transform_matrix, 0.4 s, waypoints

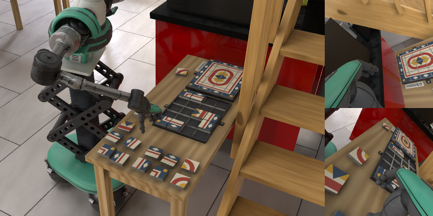R 385 -386 64, 1 -1 -100, 32 95 0, 63, tips 15 8 125, 24 85 125, 6 86 126, -10 40 65, -22 40 58. L 478 275 382, 0 0 -100, -100 0 0, 96, tips 15 12 123, 21 -106 124, 4 -106 125, -13 -107 122, -28 -104 102. Camera 625 -1619 1081, -12 79 -60, 99 15 1
right matrix: -0.946 0.323 0.014 0.385 0.323 0.946 -0.006 -0.386 -0.015 -0.001 -1.000 0.064; gripper: 0.063; thumb: 0.015 0.008 0.125; index: 0.024 0.085 0.125; middle: 0.006 0.086 0.126; ring: -0.010 0.040 0.065; little: -0.022 0.040 0.058
left matrix: 0.000 -1.000 -0.001 0.478 -1.000 0.000 -0.002 0.275 0.002 0.001 -1.000 0.382; gripper: 0.096; thumb: 0.015 0.012 0.123; index: 0.021 -0.106 0.124; middle: 0.004 -0.106 0.125; ring: -0.013 -0.107 0.122; little: -0.028 -0.104 0.102

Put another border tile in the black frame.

right matrix: -0.952 0.307 0.007 0.306 0.307 0.952 0.003 -0.535 -0.006 0.005 -1.000 0.043; index: 0.024 0.086 0.125; little: -0.021 0.039 0.060
